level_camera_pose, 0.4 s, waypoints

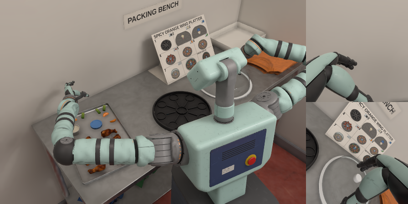R 387 800 1159, 0 100 0, -42 0 91, 81, tips 13 -10 103, 18 89 104, 3 90 105. L -361 843 1055, 38 50 78, 76 32 -57, 81, tips 13 10 103, 18 -89 104, 3 -90 105. Base. Camera 1024, -1 66 75, 100 1 0
R597700540500600500458500591081t500500500i500500500m500500500 L410711514538550578576532443081t500500500i500500500m500500500 B500500500

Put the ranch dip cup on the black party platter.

L405721502519588544561524425081
